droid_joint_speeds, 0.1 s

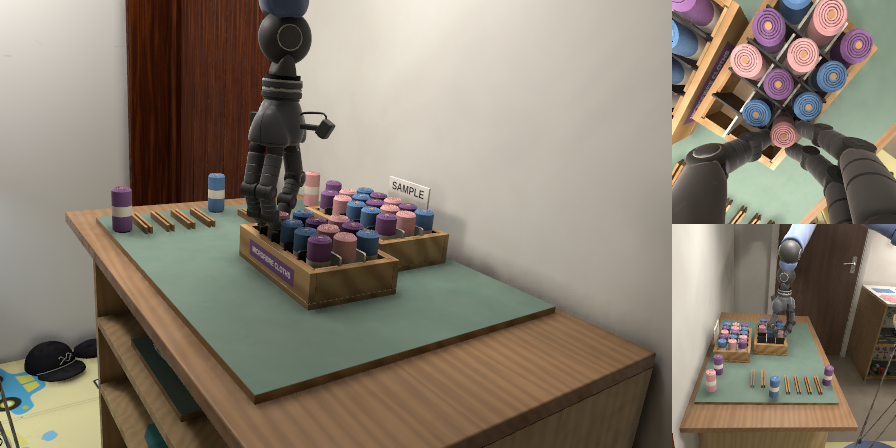R joints 111 22 -128 117 -55 5 -50, 643 -73 101, -1 0 -100, -65 -76 1, 21, tips 0 -26 176, 15 23 178, -15 12 178. Torso joints 717. Base. Camera 479 -918 339, 29 92 -28, 96 -28 8

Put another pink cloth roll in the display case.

[0.00, 0.00, 0.00, -0.01, 0.00, 0.01, -0.01, 0.85, 0.000, -0.081, 0.019, 0.000, 0.076, 0.019, 0.000, 0.058, 0.016, -0.002, 0.000, 0.000, 0.00]
